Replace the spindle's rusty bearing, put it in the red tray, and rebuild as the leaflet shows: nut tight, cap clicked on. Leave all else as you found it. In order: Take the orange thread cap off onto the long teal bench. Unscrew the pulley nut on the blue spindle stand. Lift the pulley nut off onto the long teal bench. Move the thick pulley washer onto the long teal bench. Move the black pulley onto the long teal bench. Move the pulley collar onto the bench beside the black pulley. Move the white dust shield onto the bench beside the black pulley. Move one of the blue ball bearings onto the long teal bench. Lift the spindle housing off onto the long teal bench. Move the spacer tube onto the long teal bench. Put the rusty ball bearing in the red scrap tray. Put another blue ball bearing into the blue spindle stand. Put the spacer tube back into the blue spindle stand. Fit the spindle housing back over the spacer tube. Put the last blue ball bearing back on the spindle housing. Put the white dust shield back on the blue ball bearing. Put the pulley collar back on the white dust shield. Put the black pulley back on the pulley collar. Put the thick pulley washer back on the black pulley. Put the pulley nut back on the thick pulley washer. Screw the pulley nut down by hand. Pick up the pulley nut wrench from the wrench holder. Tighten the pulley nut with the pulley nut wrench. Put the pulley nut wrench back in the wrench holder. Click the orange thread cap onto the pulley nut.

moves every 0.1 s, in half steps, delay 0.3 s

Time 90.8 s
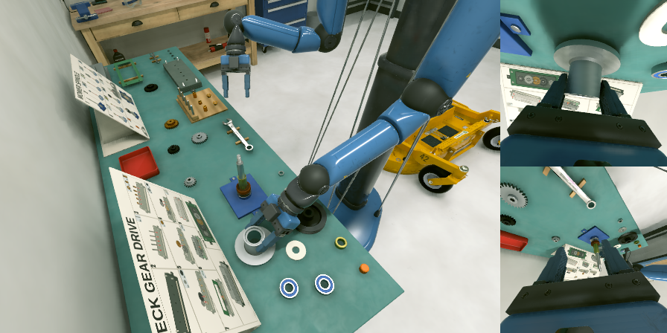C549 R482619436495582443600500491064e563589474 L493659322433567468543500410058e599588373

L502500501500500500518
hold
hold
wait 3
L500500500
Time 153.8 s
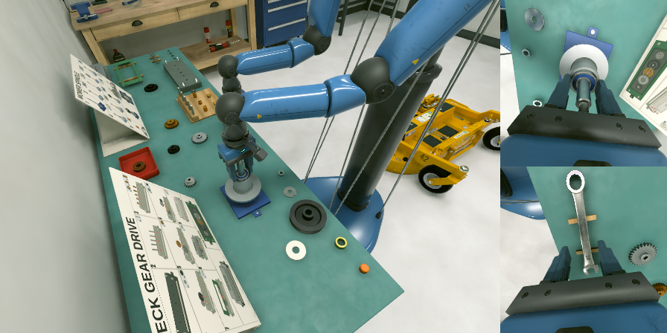C549 R478654443500600500413500451050e554589469 L485642367500600500414500449046e565575374

hold
hold
L500500500
hold
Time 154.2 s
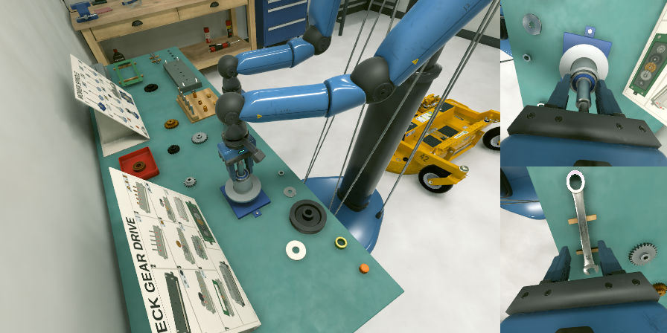C549 R478654443500600500413500450050e554589469 L485642367500600500413500451056e565575374

hold
L502492501
L503486499500498500500
L511480486500492500500
L523478470500482500500
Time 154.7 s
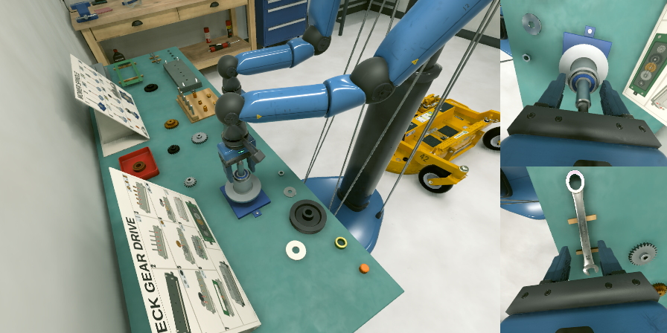C549 R478654443500600500413500451050e554589469 L485642367500600500413500451063e565575374

L542490446500458500500
L558506423500432500514
L568520410500416500500
L572528408500410500500
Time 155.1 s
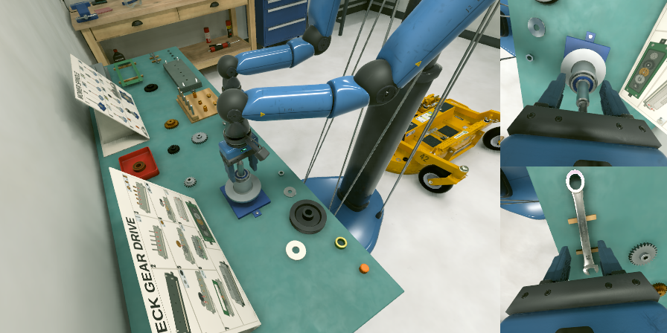C549 R478654444500600500413500451050e554589469 L489638362500600500419500441063e570578371

L571534410500408500500
L568540410500408500500
L566548414500410500500
L563554419498412499500
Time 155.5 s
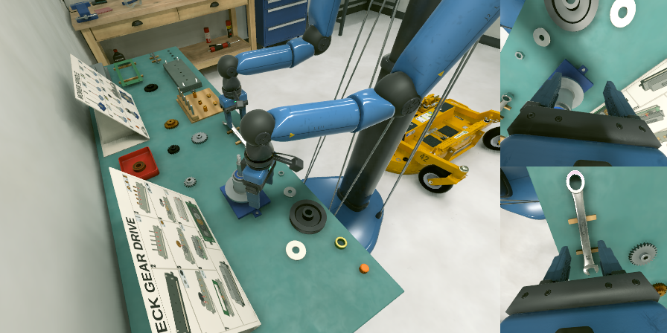C549 R478654443500600500413500450050e554589469 L504643342499600500471500404077e582583366

L552560433499428497500
L537560450500448500500
L521544473499472502500
L508524491
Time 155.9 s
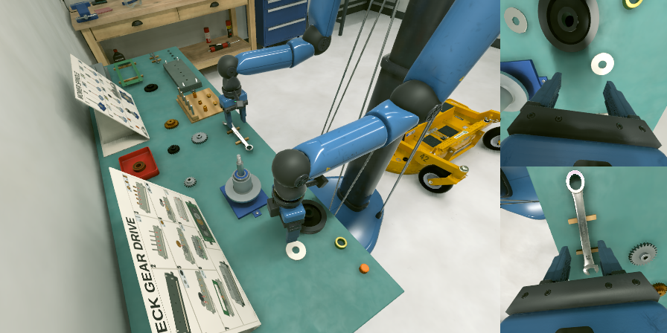C549 R478654443500600500413500451050e554589469 L518654324500600500538500408077e587584362

L501508498498498499500
hold
hold
L502500501500502500500
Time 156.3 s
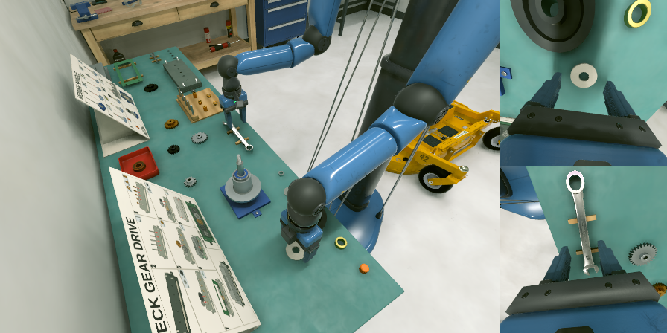C549 R478654443500600500413500451050e554589469 L522662318500600500554500416077e587584361

hold
L500500500
L500500500
L500506500
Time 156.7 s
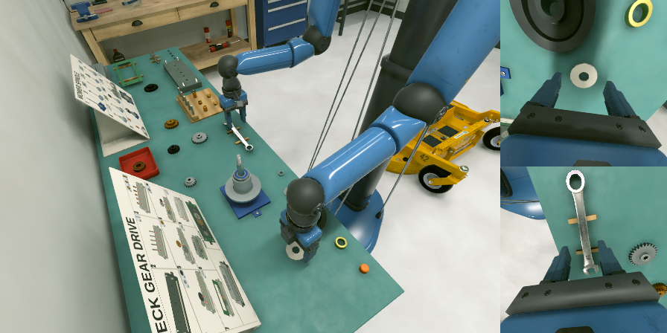C549 R478654443500600500413500450050e554589469 L522662319500600500554500416077e587584361

L500514500
L500524500
L500534500
L500528500
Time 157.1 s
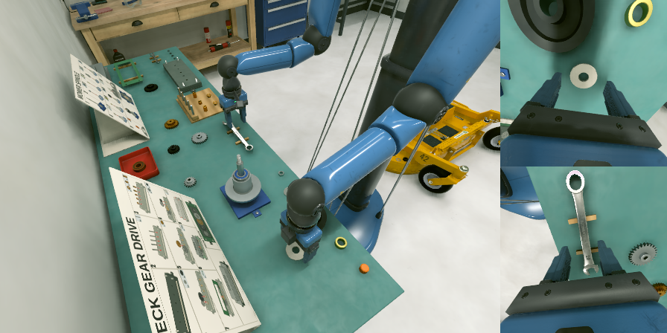C549 R478654443500600500413500450050e554589469 L522664319500600500554500416077e587584360

L498514499
L500506500
hold
hold
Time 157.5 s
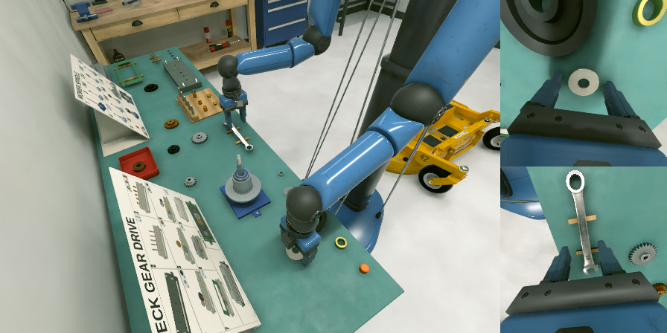C549 R478654443500600500413500450050e554589469 L522670318500600500554500416077e585583359

L500498500500500500460
L500498500500500500460
L500500500500500500460
L500500500500500500460
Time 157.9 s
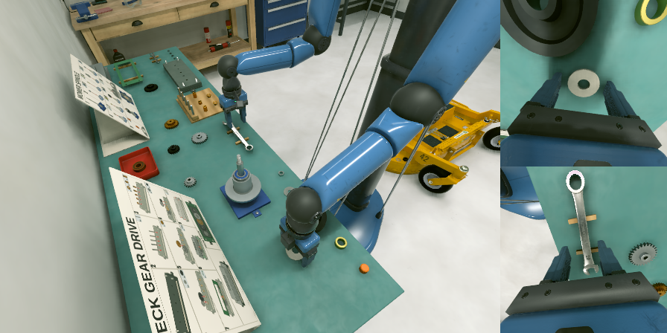C549 R478654443500600500413500450050e554589469 L522670319500600500554500416077e585583359

L500500500500500500460
L500498500500500500490
L500498500500500500490
L500500500500500500490
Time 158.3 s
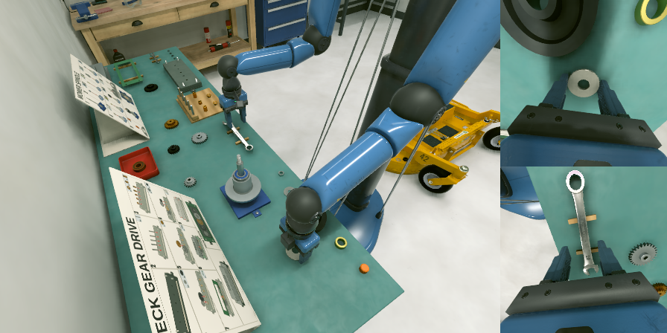C549 R478654443500600500413500450050e554589469 L522670318500600500554500416055e585583359

hold
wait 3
L502492501
L501480503
L490458513500504500500
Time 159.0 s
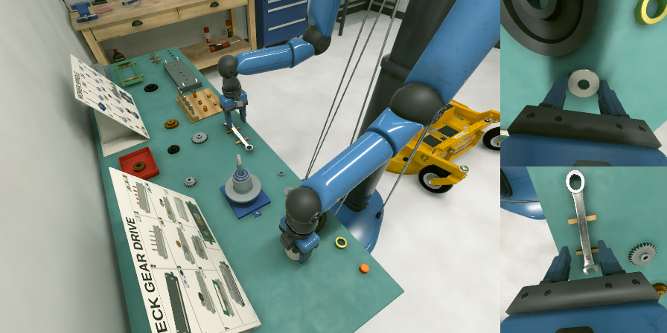C549 R478654443500600500413500450050e554589469 L522670318500600500554500416055e584583359

L479436527500508500500
L470418542500512500500
L462408552500518500500
L456406558501520498500
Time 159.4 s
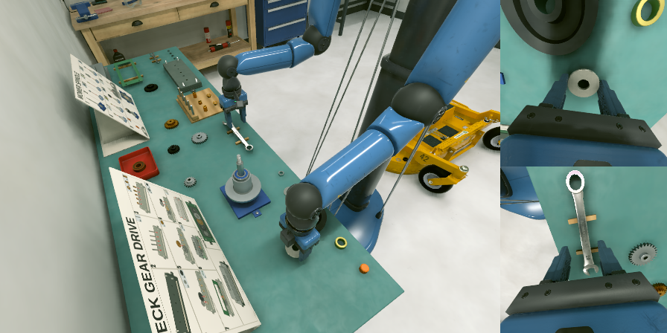C549 R478654443500600500413500451050e554589469 L520663320500600500552500415055e587584362

L454410561501520498500
L451412562501520498500
L450412563503522499500
L450414568502522501500
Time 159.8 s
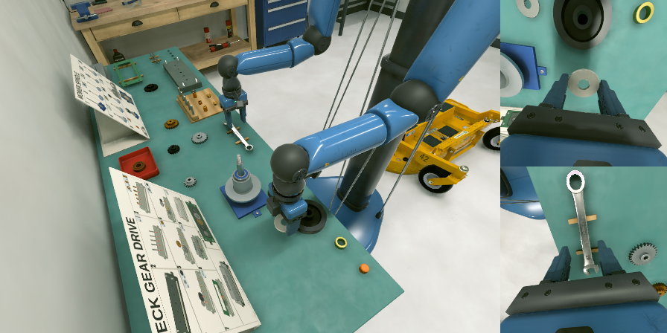C549 R478654443500600500413500451050e554589469 L512643332500600499541499409055e584584365

L449418570500520500500
L445424572501520498500
L444436574501520498500
L447460568500516500500
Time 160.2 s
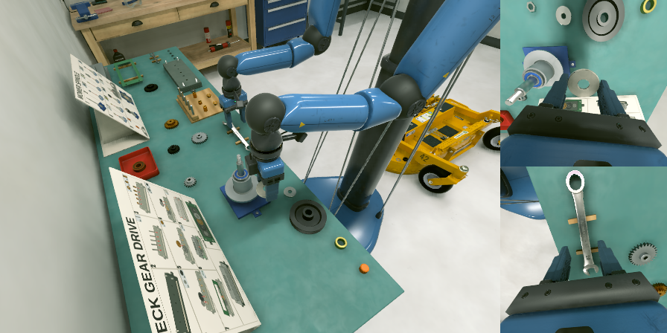C549 R478654443500600500413500450050e554589469 L501624347499600500526500403055e575580368

L455488559502514501500
L468524541502510501500
L480552525500506500500
L491562511
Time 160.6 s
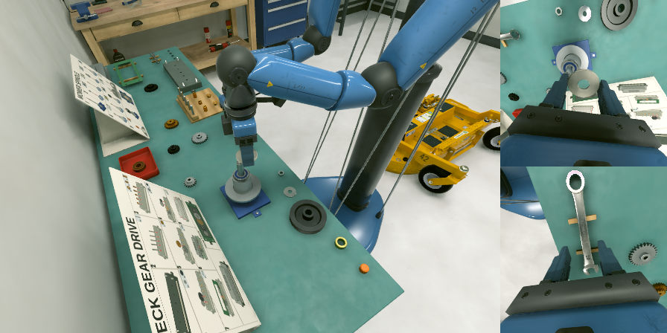C549 R478654443500600500413500450050e554589469 L489613362500600499512499401055e565575372

L499558502501500503500
L503542499
L503526499
L500514500
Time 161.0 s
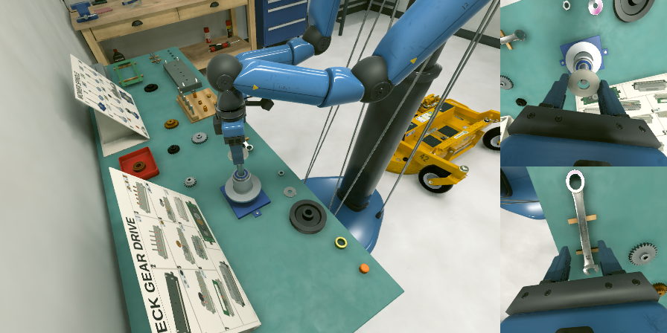C549 R478654443500600500413500450050e554589469 L485624367501600500508500400055e564575374

L500508500
hold
hold
hold
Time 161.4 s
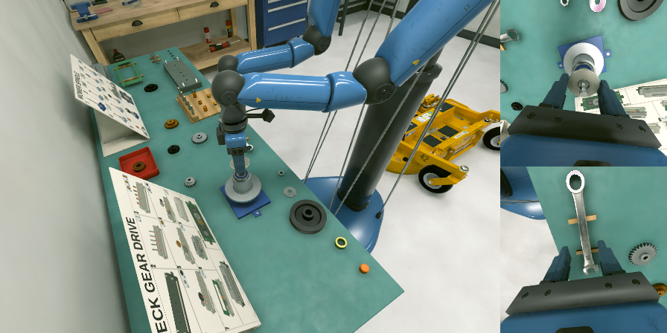C549 R478654443500600500413500451050e554589469 L486629367500600500508500400055e565575374

L500504500
L500512500
L500528500
L500542500
L500540500
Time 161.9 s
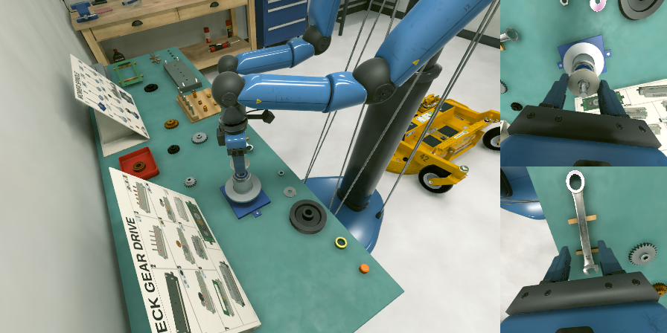C549 R478654443500600500413500450050e554589469 L486631367500600500508500400055e565575374

L500532500
L500520500
L500508500
L500502500
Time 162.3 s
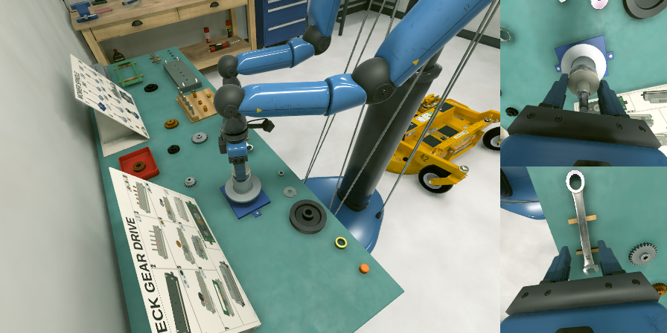C549 R478654443500600500413500451050e554589469 L486639367500600500508500400055e565575374

hold
hold
L500502500500500500517
hold
hold
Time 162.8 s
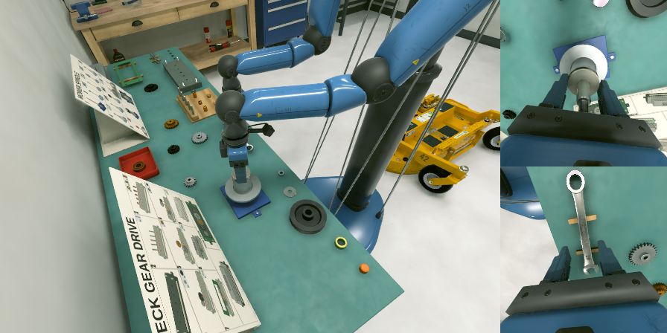C549 R478654443500600500413500450050e554589469 L485641367500600500508500400055e565575374

L500500500
hold
hold
hold
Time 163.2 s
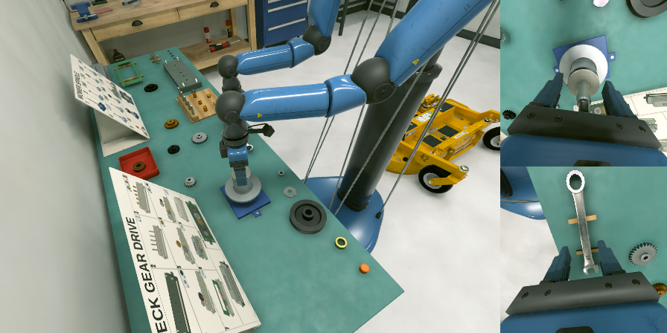C549 R478654443500600500413500450050e554589469 L485641367500600500508500400072e565575374

hold
L502490501
L502476501
L507448497500496500500
L515424490500490500500
L535424477500486500500
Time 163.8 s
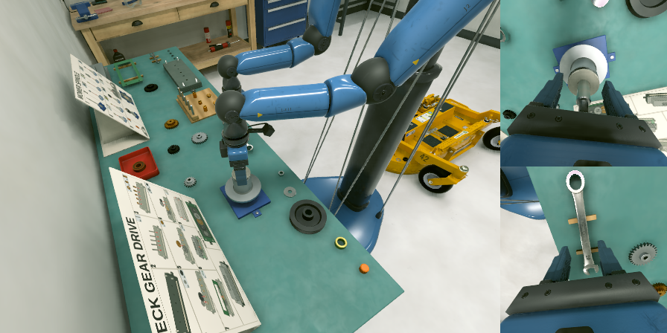C549 R478654443500600500413500450050e554589469 L486639367500600500508500400072e565576374

L558440462501482498481
L580472448501478498500
L595506438501474498500
L600532434499474497500
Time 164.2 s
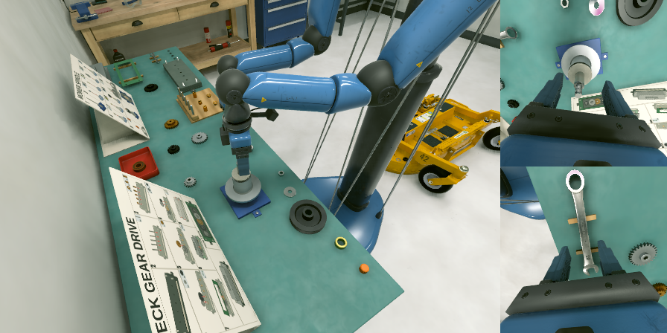C549 R478654444500600500413500450050e554589469 L491624363499600500517500401072e571579372

L600548434498474499500
L598560438498472499500
L592564441500472500500
L589568442500474500500
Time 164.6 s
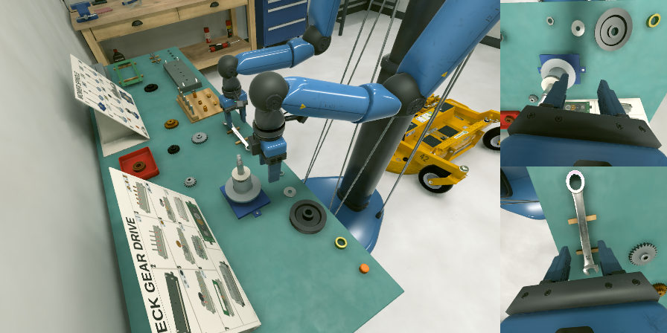C549 R478654443500600500413500451050e554589469 L511627350500600500535500406053e589586370

L588572443498474499500
L587576445498474499500
L584576446498476499500
L577572450498480499500
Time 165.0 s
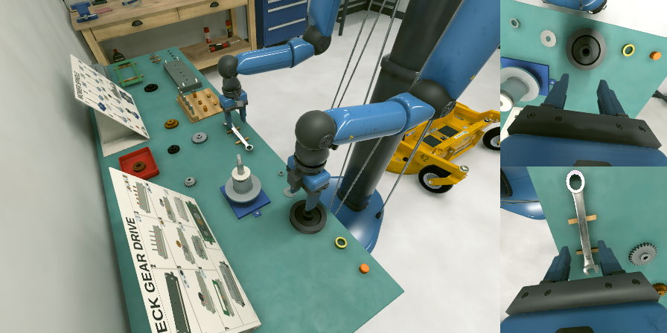C549 R478654443500600500413500451050e554589469 L532641336499600501554501416053e604589373

L564564459498486499500
L542542474
L522522487
L509508494
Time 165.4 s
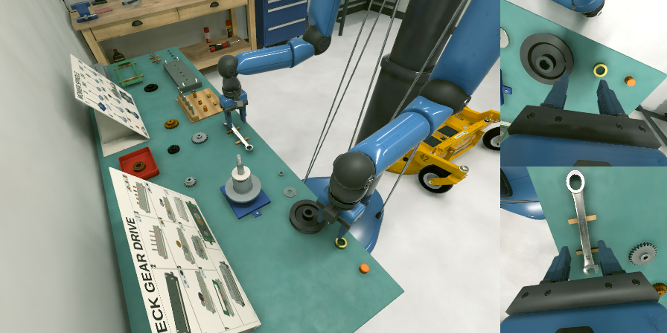C549 R478654443500600500413500451050e554589469 L549658325500600500567500426053e611589375

hold
hold
hold
L500506500
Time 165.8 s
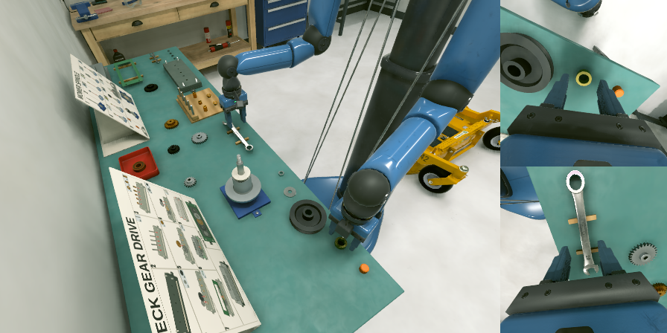C549 R478654443500600500413500451050e554589469 L554662322500600500568500427053e611589376

L500514500
L500526500
L500532500
L500526500
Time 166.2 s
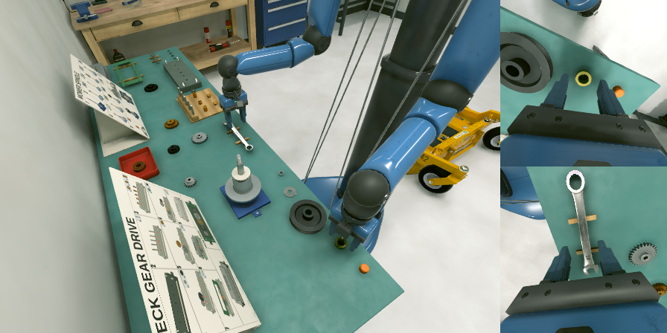C549 R478654443500600500413500450050e554589469 L554664322500600500568500427053e611589376

L500516500
hold
hold
L500500500500500500460
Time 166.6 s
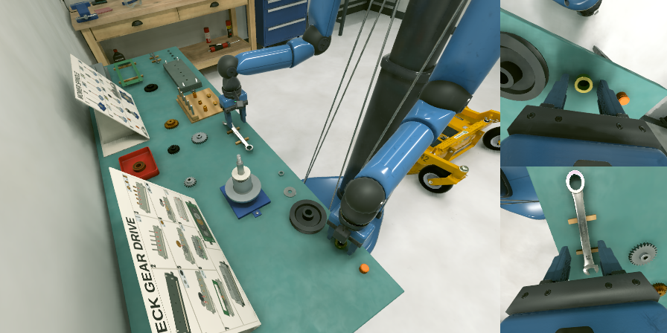C549 R478654443500600500413500450050e554589469 L554669322500600500568500427053e610589375

L500500500500500500460
L500500500500500500460
hold
hold
L500500500500500500460
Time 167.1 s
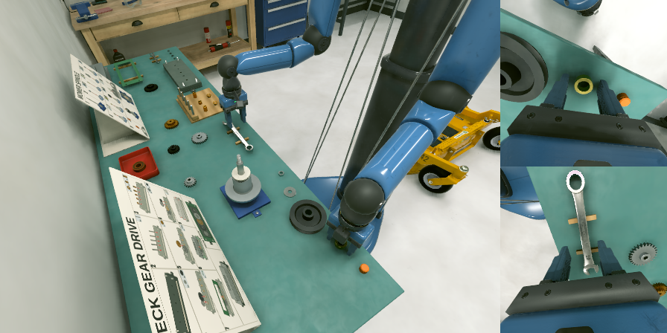C549 R478654443500600500413500451050e554589469 L554670322500600500568500427053e610589374

L500500500500500500490
L500498500500500500490
L500498500500500500490
hold
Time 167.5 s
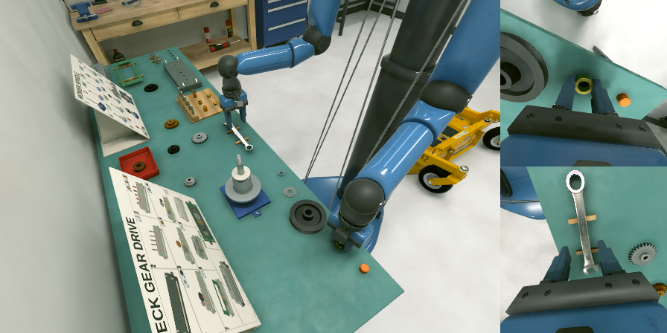C549 R478654443500600500413500450050e554589469 L554670322500600500568500427031e610589374

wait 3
L499492502
L496482502
L484462511500502500500
L468442523500508500500
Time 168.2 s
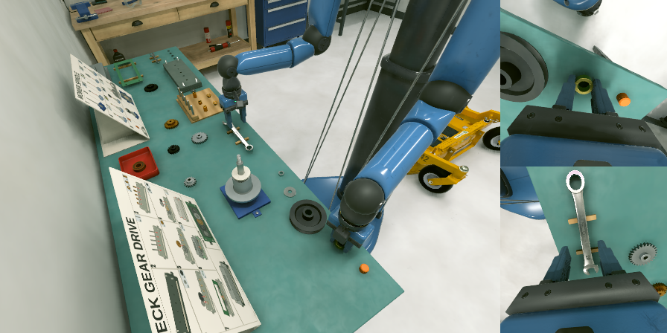C549 R478654443500600500413500450050e554589469 L553669322500600500568500427031e610589375

L452428534500514500500
L439418540502520501500
L431416545503524499500
L425418546503524499500
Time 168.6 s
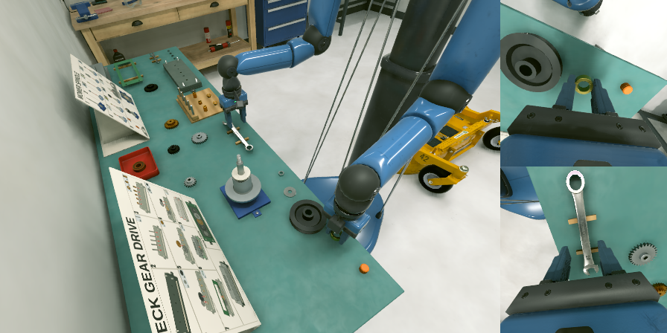C549 R478654443500600500413500451050e554589469 L547657327500600499564499423031e610589375

L423420550500524500500
L422422551500524500500
L421424550502524501500
L419426549502524501500
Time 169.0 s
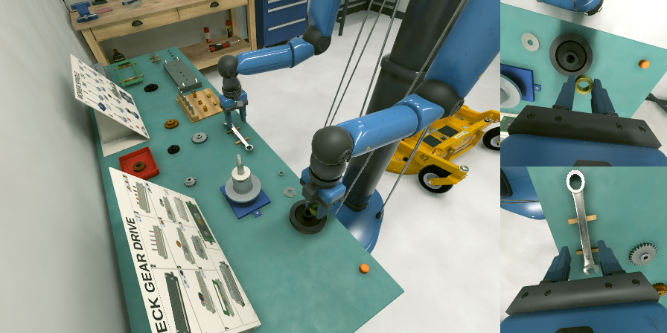C549 R478654443500600500413500450050e554589469 L531639337500600499549499413031e602588372

L417430553502524501500
L416436554501524503500
L412440557500524504500
L412450557500524504500
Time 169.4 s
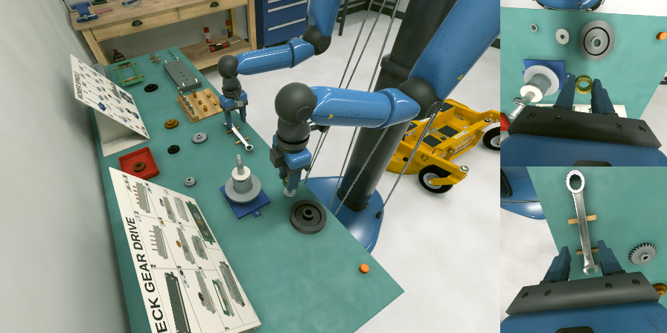C549 R478654443500600500413500450050e554589469 L513623349500600500532500405031e587585370

L416468554500520500500
L425492551500518496500
L445524537502512497500
L466550522501506498500
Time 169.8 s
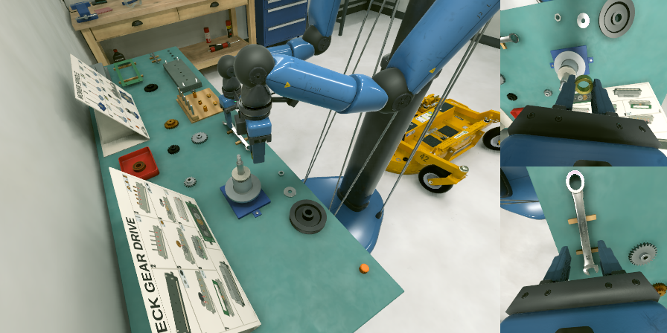C549 R478654443500600500413500450050e554589469 L494612361498600499515500401031e570578372

L486562508
L499560502
L503544499501500503500
L503526499
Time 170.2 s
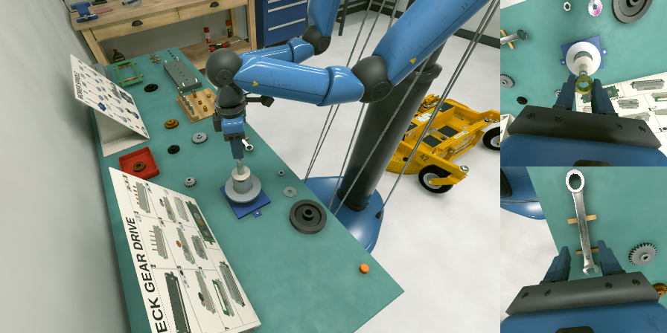C549 R478654443500600500413500450050e554589469 L485621367501600500508500400031e563574374

L503516499
L500510500
L500504500
hold
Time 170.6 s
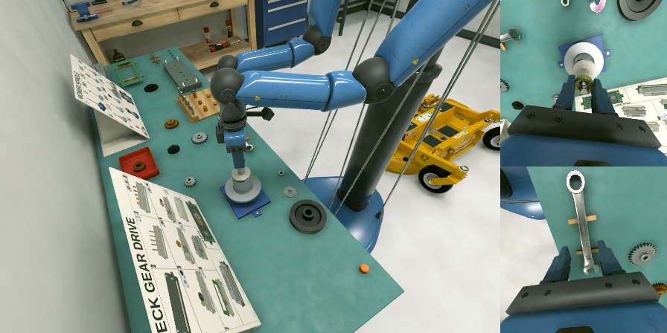C549 R478654443500600500413500450050e554589469 L485629367500600500508500400031e565575374

hold
L502502501
L500510500
L500526500
L500538500
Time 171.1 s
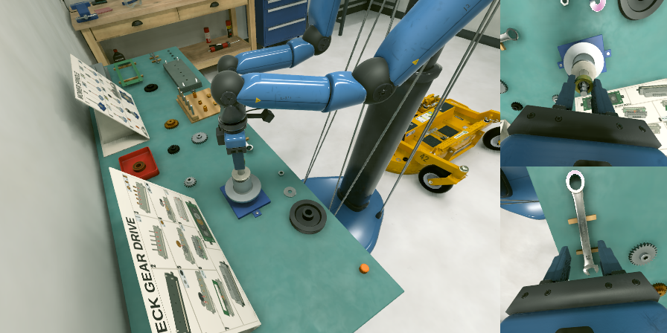C549 R478654443500600500413500451050e554589469 L485629367500600500508500400031e565575374

L500536500
L500526500
L500516500
L500508500
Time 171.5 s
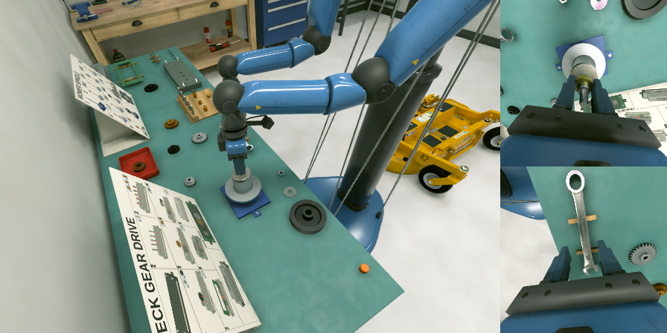C549 R478654443500600500413500451050e554589469 L485637367500600500508500400031e565575374

L500502500
hold
hold
L500500500500500500517
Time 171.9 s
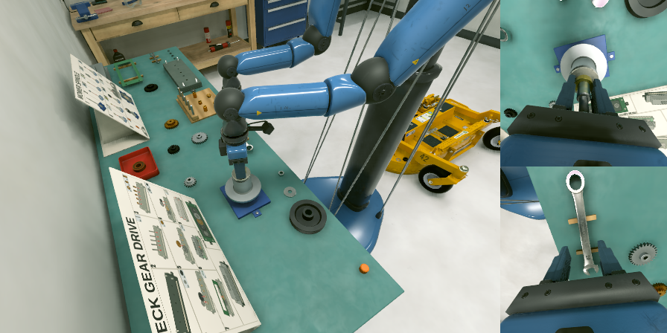C549 R478654443500600500413500451050e554589469 L485639367500600500508500400031e565575374

hold
hold
hold
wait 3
L502500501
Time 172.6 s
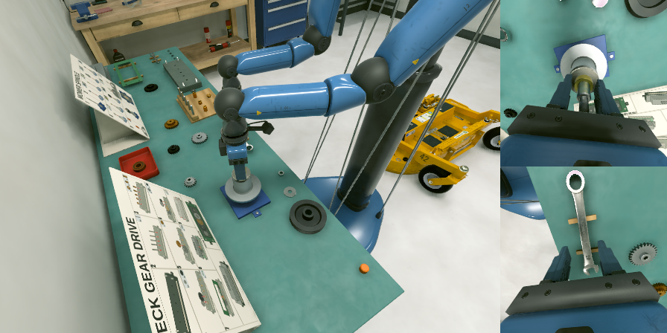C549 R478654443500600500413500451050e554589469 L485639367500600500508500400048e565575374

hold
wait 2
L500490500
L500478500
L501450498500498500500
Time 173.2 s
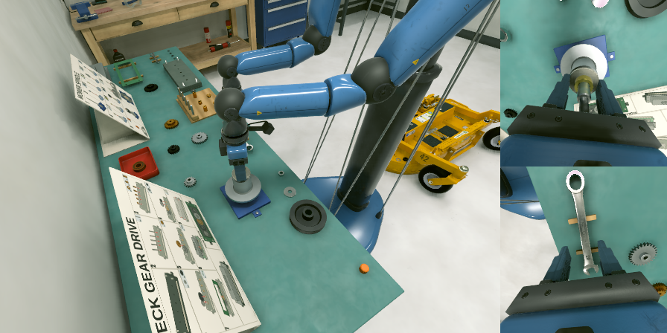C549 R478654443500600500413500451050e554589469 L485639367500600500508500400048e565575374

L505422499500496500500
L515402495500492500500
L526398488500488500507
L540422480499488506500
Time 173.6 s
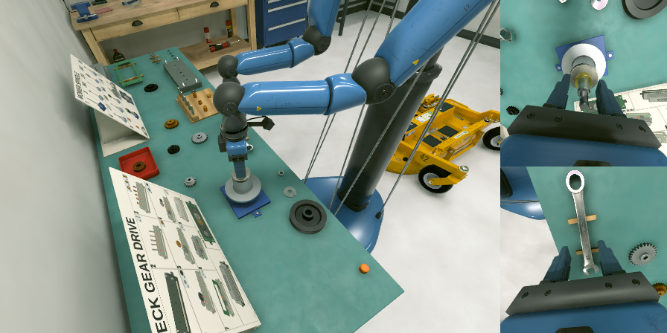C549 R478654443500600500413500450050e554589469 L485631367500600500510500400048e565576374

L553456474498490511500
L572500466500490504500
L584536462500490496500
L584564462501488491500
